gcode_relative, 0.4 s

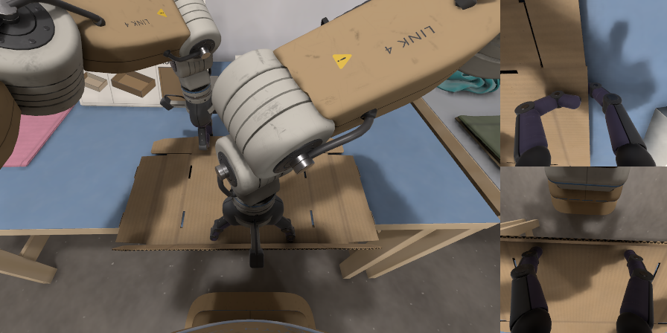R 264 -3 821, 0 0 -100, -1 100 0, 126, tips 0 -74 146, 0 74 146. L 522 111 817, 6 0 -100, 100 0 6, 0, tips 0 0 146, 0 -11 108. Base. Head 0 52. Camera 112 1 1235, 61 0 -79, 0 -100 0

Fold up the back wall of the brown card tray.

T1 G91 G1 X22.9 Y-8.1 Z12.1
